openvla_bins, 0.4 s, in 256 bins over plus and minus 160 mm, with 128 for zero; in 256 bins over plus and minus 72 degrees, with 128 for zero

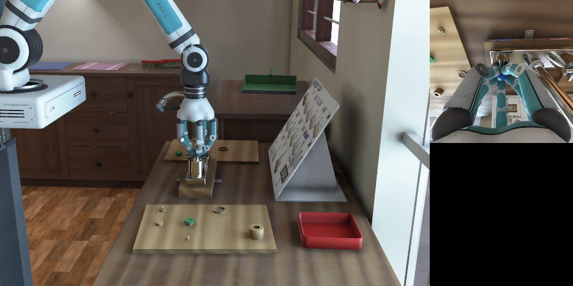R -52 19 1372, 0 95 30, 85 -16 50, 11, tips 0 -13 147, 13 -5 146, 7 12 146, -8 11 146, -13 -2 146. Base. Camera 1352, 0 -95 -30

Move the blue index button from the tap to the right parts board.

129 118 125 128 125 127 16 128 128 128 128 128 128 128 128 128 128 128 128 127 127 128 128 128 128
